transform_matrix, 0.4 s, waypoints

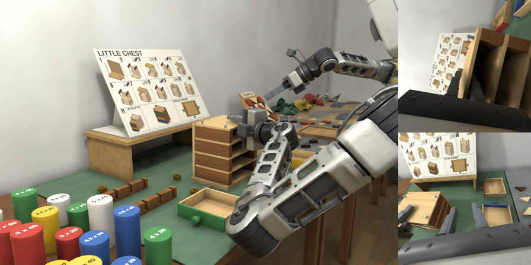R 481 -224 240, 79 22 -58, 27 -96 0, 34. L 499 -11 178, 95 -32 0, 0 0 -100, 20. Base. Camera -15 825 383, 59 -77 -23, -79 -61 0
right matrix: 0.557 0.270 0.785 0.481 0.155 -0.963 0.221 -0.224 0.816 -0.001 -0.579 0.240; gripper: 0.034
left matrix: -0.324 0.004 0.946 0.499 -0.946 -0.004 -0.324 -0.011 0.002 -1.000 0.005 0.178; gripper: 0.020
base: 0.000 0.000 0.000

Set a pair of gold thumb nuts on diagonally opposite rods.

right matrix: 0.559 0.268 0.785 0.481 0.155 -0.963 0.219 -0.224 0.815 0.000 -0.580 0.240
left matrix: -0.324 0.003 0.946 0.444 -0.946 -0.004 -0.324 0.009 0.003 -1.000 0.004 0.179
